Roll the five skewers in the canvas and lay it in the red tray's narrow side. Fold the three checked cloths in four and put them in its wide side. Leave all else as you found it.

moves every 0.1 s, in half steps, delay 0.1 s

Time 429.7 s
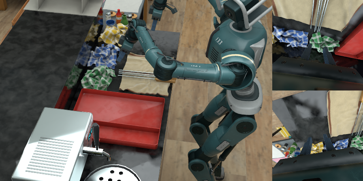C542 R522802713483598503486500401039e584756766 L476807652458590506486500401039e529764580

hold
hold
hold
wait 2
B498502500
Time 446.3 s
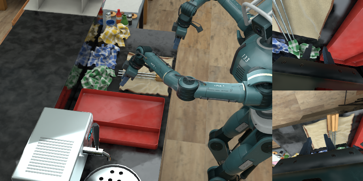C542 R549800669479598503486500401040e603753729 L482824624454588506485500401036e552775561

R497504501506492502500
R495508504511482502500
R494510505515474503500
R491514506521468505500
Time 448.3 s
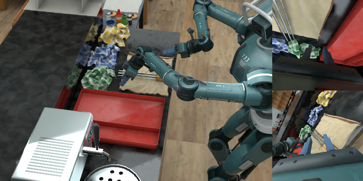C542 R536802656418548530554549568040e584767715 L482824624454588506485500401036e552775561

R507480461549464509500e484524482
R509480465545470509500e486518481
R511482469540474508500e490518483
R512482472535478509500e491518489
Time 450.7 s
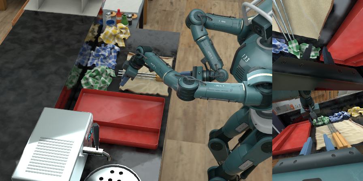C542 R547814620403520515515500599040e570760669 L482824624454588506485500401036e552775561

R500542483
R497540486
R498538489
R500530490
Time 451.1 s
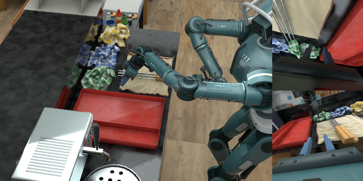C542 R546823617403521514515500599040e570766662 L482824624454588506485500401036e552775561

R498524492
R498512496
R500504500
hold
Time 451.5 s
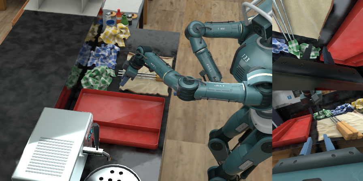C542 R546827615403521514515500599040e569770660 L482824624454588506485500401036e552775561

hold
R499504497499494497500
R496508495498486492500
R495508494500482490500
R497506493498482492500
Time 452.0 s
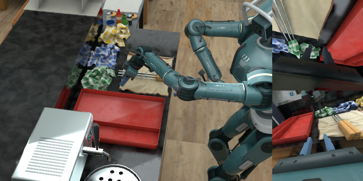C542 R546828615403525508508500600040e569769661 L482824624454588506485500401036e552775561

R499504494499488494500
hold
hold
hold
Re497516515
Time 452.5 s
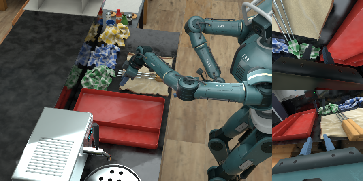C542 R546829614404528501501500600040e569766664 L482824624454588506485500401036e552775561

Re495548535
Re495572550
Re502580550
Re508582549
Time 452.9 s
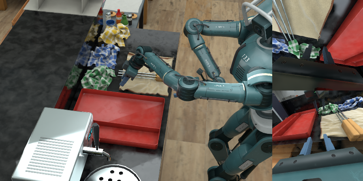C542 R546829614404528501501501600040e569775671 L482824624454588506485500401036e552775561

Re514584543
Re521586541
Re525584534
Re531582529
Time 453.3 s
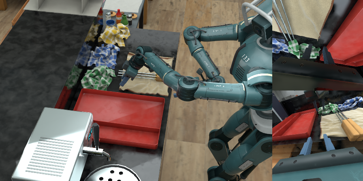C542 R546829614404528501501501600040e571794681 L482824624454588506485500401036e552775561

Re536582525
R499500502e541580518
Re546580514
Re550578508
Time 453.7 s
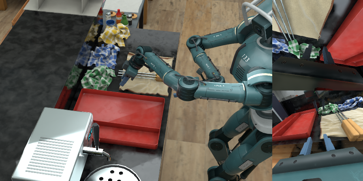C542 R545829614404528501501501600040e579812686 L482824624454588506485500401036e552775561

Re557576502
Re561574496
R502500501501500503500e564570491
Re569566484
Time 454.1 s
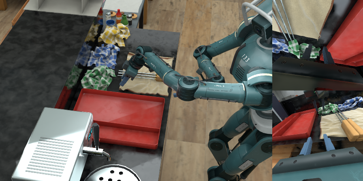C542 R545829614404529501501501600040e591829687 L482824624454588506485500401036e552775561

R501500498e573562477
Re575556471
Re579552466
Re571542466
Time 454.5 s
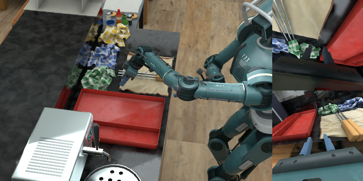C542 R545829614404528501501501600040e607842683 L482824624454588506485500401036e552775561

hold
hold
hold
hold
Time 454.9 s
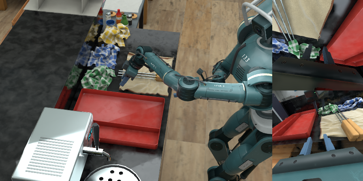C542 R546829614404528501501501600040e616848678 L482824624454588506485500401036e552775561

R496500502500502500500 L514494505499500494506
R493502503502504501497 L528488509499500487512
R489502505501504503500 L539484514497500486500
R489502505 L545482516497498486507e501480513
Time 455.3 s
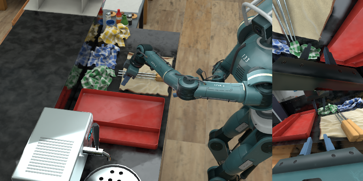C542 R545829614404527502503500600039e616848678 L485822625458590506485500401047e552774561

R486502507501504503500 L551480520498500484500
R484502506 L555480523497500483505
R484502506501504503500 L555488523496500485500
R483502508 L553492522497500486504
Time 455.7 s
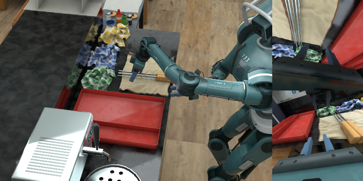C542 R542830615403525505505500600037e615847678 L496818630468595505486500401059e553770564

R483504508500504500500 L556496524497500486500
R483504508499504502500 L560502526497500486500
R483502508501504503500 L563506528497500486500
R483504508501504503500 L566508531497500486505
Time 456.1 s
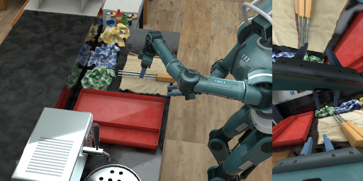C542 R538830617403525507508500600037e614847678 L506817635477597503485500401063e553770567

R484504506501504503500 L567510533497500486500e505500521
R487504505502504501497 L565512532497500486503e505502525
R488504504502504501500 L560512529497500486500e505508525
R491504503499504502500 L554514524498500484503e504512522
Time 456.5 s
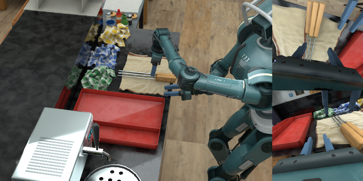C542 R534831618403522511511500599034e613846678 L522819643488599501485499401071e554771572

R493504503499504502500e504506493 L543514519498500484500e504510519
R496504502501504503500 L529514515499498487500
R497504501 L517518507
R500504500 L508522503499500497500
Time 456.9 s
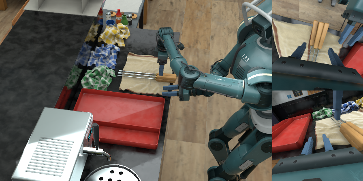C542 R533832619403521514514500599034e613846677 L532822648499600500486500401074e555773576

R500506500 L503530502
R500508500 L503536502
R500508500 L503538502
R500508500 L503534499
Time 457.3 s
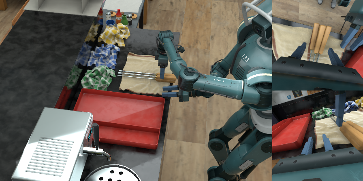C542 R532833619403520514515500599034e613847677 L533828648500600500486500401074e555777577

R500506500 L502528501
R500504500 L500524500
L500514500
R500502500
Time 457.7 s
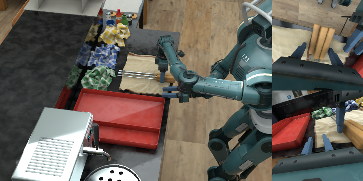C542 R532835619403520514515500599034e614847677 L534835649500600500486500401074e555780577

hold
hold
L500500500500500500495
R500502500
hold
R500504500
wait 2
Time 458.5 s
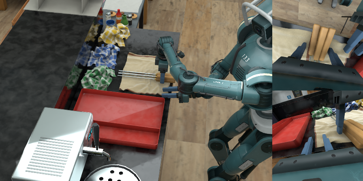C542 R532835619403520514515500599034e614847677 L534835648500600500486500401074e555781577

L500500500500500500495
hold
L500500500500500500495
hold
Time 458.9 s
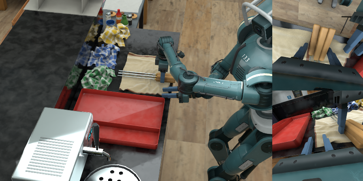C542 R532835619403520514515500599034e614847677 L534835648500600500486500401064e555781577

L500500500500500500495
hold
L500500500500500500495
hold
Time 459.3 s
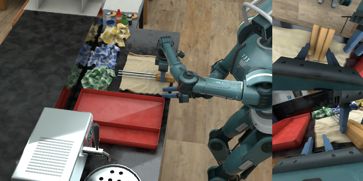C542 R532835619403520514515500599034e614847677 L534835648500600500486500401054e555781577

hold
hold
L498500499500500500495
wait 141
L501496503
L501494503
L499492502
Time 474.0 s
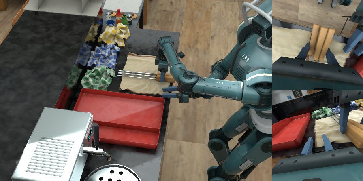C542 R532835619403520514515500599034e614847677 L534835648500600500486500401053e555780577

L499492502
L501494506
L503496507
L502498508
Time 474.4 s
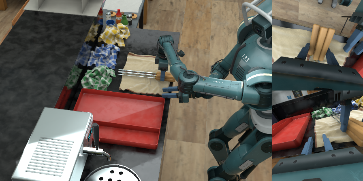C542 R532835619403520514515500599034e614847677 L534834649500600500486500401053e555780577

L500498510
L501500513
L502500516
L503498514
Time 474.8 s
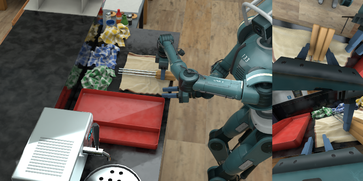C542 R532835619403520514515500599034e614847677 L534834651500600500486500401053e556780580

L502498511
L500498510
L500498507
L499500504
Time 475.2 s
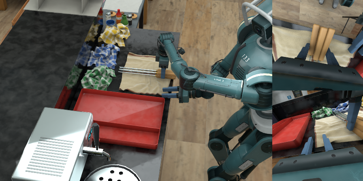C542 R532835619403520514515500599034e614847677 L535834654500600500486500401053e557780583

L499502502
L502504501
L502504501
L500504500
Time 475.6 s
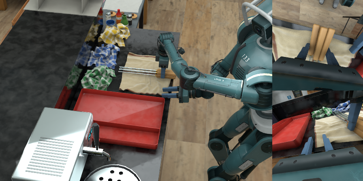C542 R532835619403520514515500599034e614847677 L535835655500600500486500401053e557780583

L500504500
hold
hold
hold
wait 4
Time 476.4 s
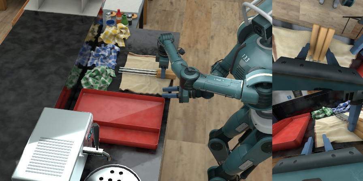C542 R532835619403520514515500599034e614847677 L535835655500600500486500401053e557781583

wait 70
L499500502500500500513
hold
hold
hold
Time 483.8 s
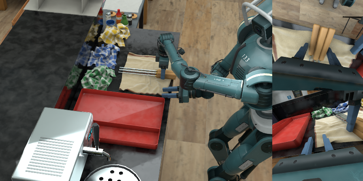C542 R532835619403520514515500599034e614847677 L535835655500600500486500401066e557781584

hold
hold
L498486499
L498470499e498476499
L498458499
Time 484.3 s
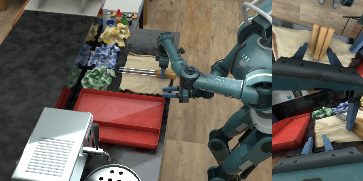C542 R532835619403520514515500599034e614847677 L535833655500600500486500401066e557780584

L498456499
L498462499
L497474498500500500496
L486486493502500508500
